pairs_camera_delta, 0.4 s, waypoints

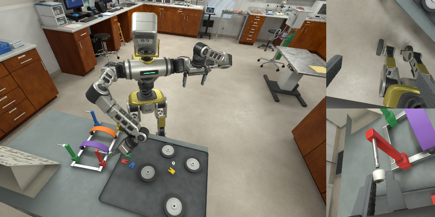R -270 240 795, -81 53 26, 12 -29 95, 16. L 184 -149 912, -5 74 67, -97 14 -22, 110. Base. Camera 883, 5 -74 -67

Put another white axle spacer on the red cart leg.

R: position x=-9 y=+1 z=+1 rotation rx=-0.3 ry=-0.1 rz=+0.2 grip=-16 | L: position x=+0 y=+0 z=+0 | base forward=+0 left=+0 turn_left=+0.0
